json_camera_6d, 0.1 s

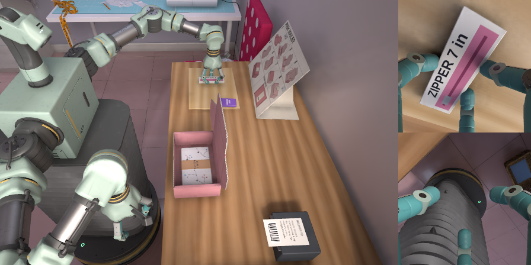R -191 237 682, -2 66 75, -91 30 -28, 64, tips 0 -40 147, 34 20 147, -35 20 146. L 63 -269 1274, -1 66 75, 86 39 -33, 45, tips 0 27 145, 35 -20 147, -23 -9 144. Base. Camera 1586, 1 -66 -75
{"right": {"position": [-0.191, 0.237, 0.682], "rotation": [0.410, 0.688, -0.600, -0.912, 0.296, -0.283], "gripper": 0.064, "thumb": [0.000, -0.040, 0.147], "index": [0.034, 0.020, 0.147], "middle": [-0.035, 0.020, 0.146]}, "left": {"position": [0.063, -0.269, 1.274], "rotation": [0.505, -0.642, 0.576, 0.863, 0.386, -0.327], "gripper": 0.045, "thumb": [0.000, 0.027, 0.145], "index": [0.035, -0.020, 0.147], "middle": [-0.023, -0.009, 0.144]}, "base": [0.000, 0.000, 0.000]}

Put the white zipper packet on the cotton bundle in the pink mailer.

{"right": {"position": [-0.191, 0.237, 0.682], "rotation": [0.410, 0.689, -0.598, -0.912, 0.297, -0.283], "gripper": 0.064, "thumb": [0.000, -0.040, 0.147], "index": [0.035, 0.020, 0.147], "middle": [-0.035, 0.020, 0.146]}, "left": {"position": [0.063, -0.280, 1.260], "rotation": [0.506, -0.642, 0.576, 0.863, 0.386, -0.327], "gripper": 0.030, "thumb": [0.000, 0.021, 0.142], "index": [0.015, -0.005, 0.140], "middle": [-0.012, -0.015, 0.141]}, "base": [0.000, 0.000, 0.000]}
